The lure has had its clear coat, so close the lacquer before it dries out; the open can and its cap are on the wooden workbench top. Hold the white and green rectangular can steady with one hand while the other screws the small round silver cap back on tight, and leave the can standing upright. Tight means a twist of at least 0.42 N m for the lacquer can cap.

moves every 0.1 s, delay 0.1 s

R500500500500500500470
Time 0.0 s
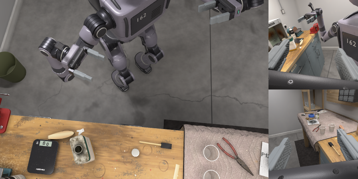C573 R465690330591507459460488409094e409758354 L571681385405507471476541588094e616734445

R504507493501503501500
R509518481503507503500
R515529469504510505500
R518535463505513506500
R519538460506514507500
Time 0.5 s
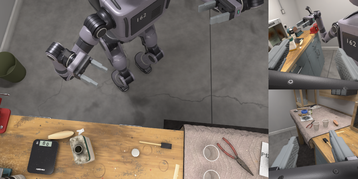C573 R469696322587512452453490412064e409760356 L571681385405507471476541588094e616734445

R519539460507515507500
R518538460507515506500
R518538460507515506500
R518538460508514505500
R518539460508514505500
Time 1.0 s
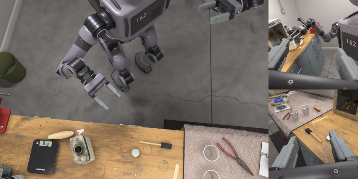C573 R480718300568530433432493427064e407761360 L571681385405507471476541588094e616734445

R518538461507515505500
R518538461507515504500
R518538461508514503500
R518538461509514503500
R518537462509514503500
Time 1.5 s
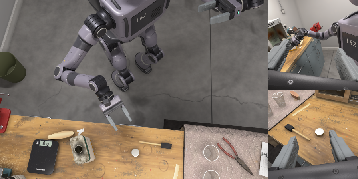C573 R489738279548544424416497446064e409753350 L571681385405507471476541588094e616734445

R518537462509514503500
R517535465508513502500
R515529471506511501500
R510519482504507501500
R504508492
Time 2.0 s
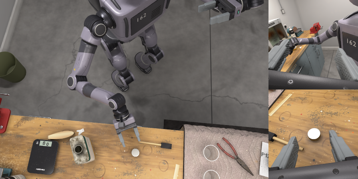C573 R498756262529557423406500465064e426755339 L571681385405507471476541588094e616734445

hold
hold
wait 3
R499500499
hold
hold
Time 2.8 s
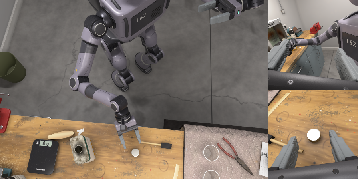C573 R498757261528557423406500466064e429756338 L571681385405507471476541588094e616734445

R500501499
R503508491
R507516483
R509520480
R509520482
R506518486
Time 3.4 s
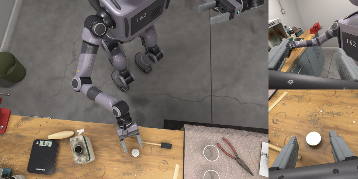C573 R501762255527558423406500466064e432757338 L571681385405507471476541588094e616734445

R504516490
R502509495
hold
hold
R500500500500500500460
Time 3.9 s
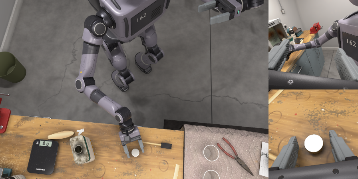C573 R502768250528557423406500466064e436759338 L571681385405507471476541588094e616734445

R500500500500500500460
R500500500500500500460
hold
hold
R500500500500500500482
hold
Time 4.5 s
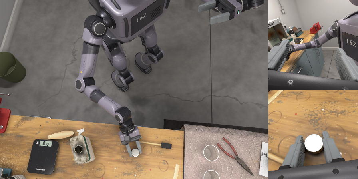C573 R503768251528557423406500466038e436759338 L571681385405507471476541588094e616734445

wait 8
R500484500
R500467500
R498453500
R496449501
R487448503
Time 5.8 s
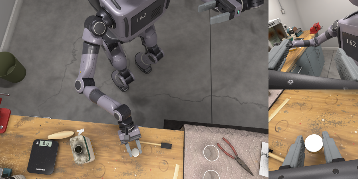C573 R502754251527557423406499466038e436755335 L571681385405507471476541588094e616734445

R478451505
R466458507500500499500
R458466508e473487503
R453475510501500500500
R450479510
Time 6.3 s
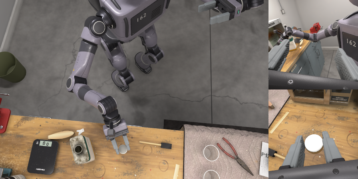C573 R486732254528557423406500466038e429745332 L571681385405507471476541588094e616734445

R449480510
R449480511e468491516
R450480511e477497515
R450481511e485503513
R448484510
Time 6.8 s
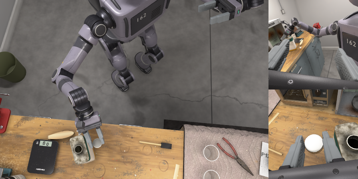C573 R463722259528557423406500466038e412741340 L571681385405507471476541588094e616734445

R449491510
R457503509
R467513506
R482513503
hold
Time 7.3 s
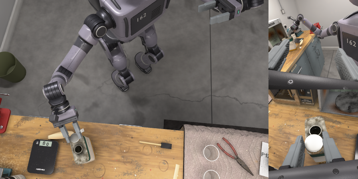C573 R438720264528557423406500466038e409747345 L571681385405507471476541588094e616734445

R499502500
hold
R500500498
R505500489
R508500479
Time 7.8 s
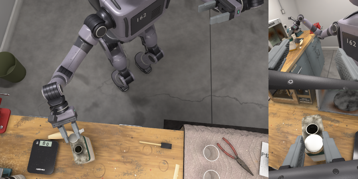C573 R438721264527558423406500467038e409748346 L571681385405507471476541588094e616734445

R509501476
R508502478
R506503485
R503503490
R502503496
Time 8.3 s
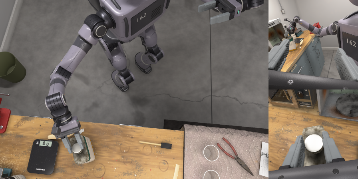C573 R442722254527558423406500466038e409742343 L571681385405507471476541588094e616734445

R501504499
R500505500
R500505500
hold
hold
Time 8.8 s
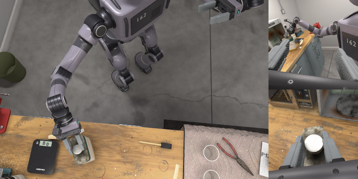C573 R442723253527557423406500466038e409743343 L571681385405507471476541588094e616734445

hold
R500500500
hold
R500502500
R500504500500500500540
R500503500500500500540
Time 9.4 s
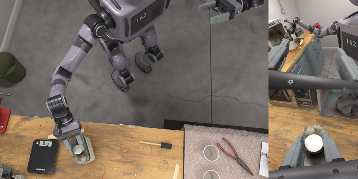C573 R442725253527558423406500466038e409743343 L571681385405507471476541588094e616734445

R500501500500500500540
R500500500500500499540
R500500500500500499520
R500500500500500500500
hold
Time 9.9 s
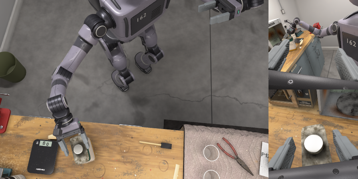C573 R442725253528557423406500466078e410744343 L571681385405507471476541588094e616734445

hold
R500502500
R499510503499500500500
R498520507498500499500
R497530509497500499500
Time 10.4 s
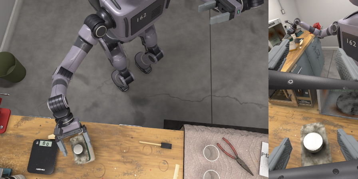C573 R442728254528557422406500466094e410746344 L571681385405507471476541588094e616734445

R497537508497500499500
R498539505497500499500e511534521
R500537501497500499500
R501530499497500499500
R501522498498500499500
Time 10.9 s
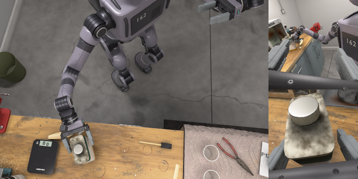C573 R441744256529552420406500466094e414763354 L571681385405507471476541588094e616734445

R501512499
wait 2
R500500500500500500460
R500500500500500500460
R500500500500500500460
hold
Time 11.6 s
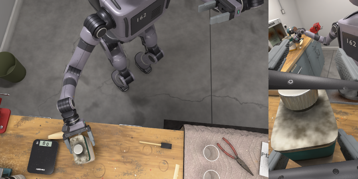C573 R441750256529550419406500466094e416766357 L571681385405507471476541588094e616734445

R500500500500500500460
R500500500500500500482
hold
hold
hold
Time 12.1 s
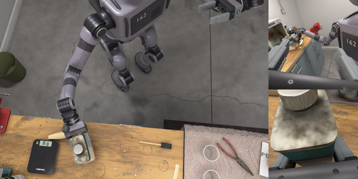C573 R441750256529550419406500466063e416766357 L571681385405507471476541588094e616734445

hold
R500489500
R500477500
R500469499
R500471500
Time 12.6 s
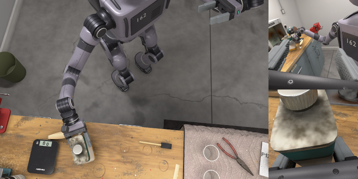C573 R441747256529551419406500466063e415764355 L571681385405507471476541588094e616734445

R499481500
hold
hold
hold
R517499505499499500500 L500501500501500499464
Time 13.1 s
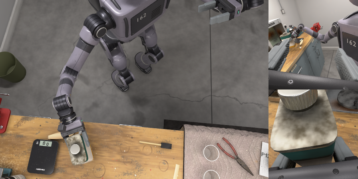C573 R441739256529551419406500466063e413760352 L571681385405507471476541588094e616734445

R534499510499497500500 L499502498503500497500
R547498514499496500500 L498503496505499494500
R551498516499496500500e512504494 L496504494507499491500
R553499518500495500500e514504493 L495506493509499489500
R553499521500495500500 L495506492511499488500
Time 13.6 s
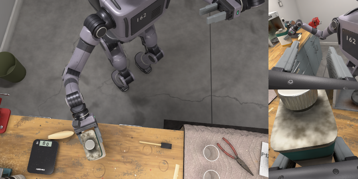C573 R458739261532550420407500462063e416761351 L570682383406516471479537590058e617729444

R552499523500495499500 L495507492511498488500
R550499525499495499500 L495507493511497487500
R550499526499495500500 L496508492511496487500
R549500528500495500500 L496507492511496487500
R548500531500495500500 L496507493511496487500
